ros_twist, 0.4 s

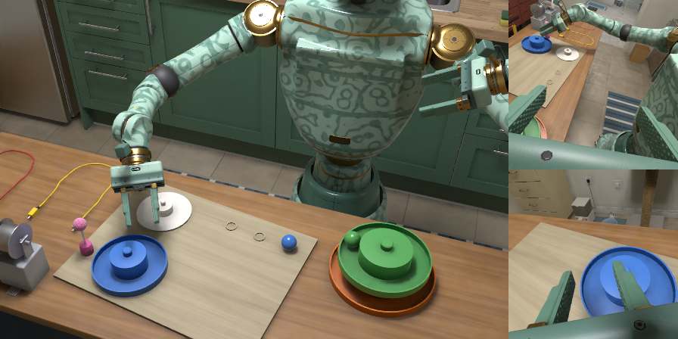R 697 -337 120, 76 40 -52, 46 -89 -1, 47. L 399 198 348, 3 -90 -44, -100 -4 1, 110. Camera 1498 162 1043, -72 -22 -65, -29 96 -1

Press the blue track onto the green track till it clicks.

right_twist: {linear: {x: 0.024, y: -0.084, z: 0.000}, angular: {x: 0.01, y: 0.00, z: -0.15}}
right_gripper: {position: 0.047}
left_twist: {linear: {x: 0.000, y: 0.000, z: 0.000}, angular: {x: 0.00, y: 0.00, z: 0.00}}
left_gripper: {position: 0.110}
